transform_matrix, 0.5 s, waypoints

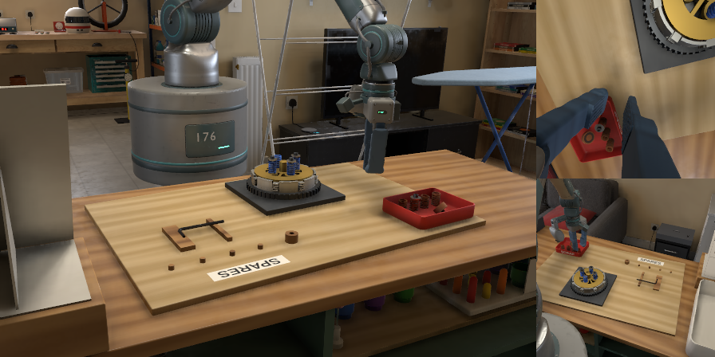R 636 160 104, 0 -1 -100, -86 51 0, 27. Base. Camera 1462 -563 431, -82 47 -32, 49 87 1
matrix: -0.509 -0.861 -0.003 0.636 -0.861 0.509 -0.007 0.160 0.008 -0.001 -1.000 0.104; gripper: 0.027
base: 0.000 0.000 0.000

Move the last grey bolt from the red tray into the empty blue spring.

matrix: 0.001 -1.000 0.006 0.692 -1.000 -0.001 0.001 0.218 -0.001 -0.006 -1.000 0.078
